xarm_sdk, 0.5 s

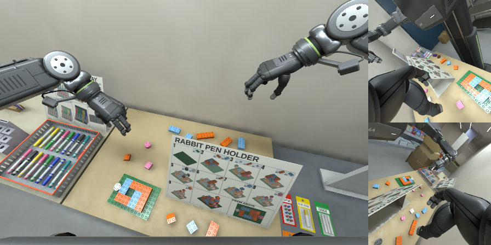R 454 -218 420, 0 0 -100, 7 100 0, 51, tips 13 7 105, 20 71 105, 6 71 105, -8 34 56, -18 33 50. L 410 214 323, -1 -1 -100, 43 90 -1, 51, tips 13 -7 104, 20 -71 106, 5 -70 106, -9 -34 55, -18 -32 50. Base. Head 0 52. Camera 135 2 702, 62 0 -79, 0 -100 0
right.set_servo_cartesian([453.7, -217.9, 420.0, 179.8, -0.3, 176.1])
right.set_gripper_position(538)
right.move_thumb(12.8, 7.3, 104.6)
right.move_index(19.7, 70.9, 105.0)
right.move_middle(5.6, 70.9, 105.3)
right.move_ring(-8.3, 33.6, 55.5)
right.move_little(-17.8, 32.6, 50.1)
left.set_servo_cartesian([409.7, 213.7, 323.0, -179.4, -0.1, 154.7])
left.set_gripper_position(534)
left.move_thumb(12.9, -7.4, 104.5)
left.move_index(19.8, -70.7, 105.7)
left.move_middle(5.2, -70.5, 105.7)
left.move_ring(-8.6, -34.2, 55.1)
left.move_little(-17.7, -32.5, 50.1)
base.move(0.0, 0.0, 0.0)
head.move(0.0, 51.6)

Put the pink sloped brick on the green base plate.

right.set_servo_cartesian([449.2, -220.5, 421.3, 179.6, -0.1, 176.1])
right.set_gripper_position(539)
right.move_thumb(12.8, 7.6, 104.6)
right.move_middle(5.6, 70.8, 105.4)
right.move_ring(-8.4, 33.8, 55.1)
right.move_little(-17.6, 32.6, 50.1)
left.set_servo_cartesian([405.6, 211.4, 325.1, -179.6, 0.0, 154.7])
left.set_gripper_position(536)
left.move_thumb(12.9, -7.2, 104.5)
left.move_index(19.8, -70.9, 105.7)
left.move_middle(5.2, -70.6, 105.7)
left.move_ring(-8.7, -34.2, 55.3)
left.move_little(-17.3, -32.5, 50.1)
base.move(-43.4, 10.9, -12.4)
head.move(0.2, 51.7)
